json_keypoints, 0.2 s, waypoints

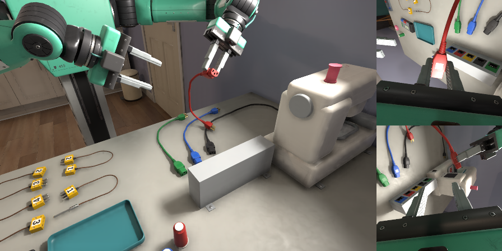R 644 51 313, 12 84 -53, 7 52 85, 48. L 650 231 284, 14 -69 -71, 29 71 -63, 26. Camera 1073 -150 466, -69 48 -54, 60 80 -5
{"right": {"points": [628.7, -49.8, 376.3, 641.0, 33.2, 284.0, 646.0, 68.9, 341.9]}, "left": {"points": [632.8, 313.9, 369.0, 656.5, 247.6, 269.1, 642.9, 214.8, 298.3]}}

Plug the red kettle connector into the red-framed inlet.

{"right": {"points": [634.6, -46.1, 351.4, 647.8, 50.9, 274.0, 652.8, 76.5, 337.0]}, "left": {"points": [636.4, 303.0, 368.4, 657.2, 216.3, 287.5, 653.0, 203.7, 302.4]}}
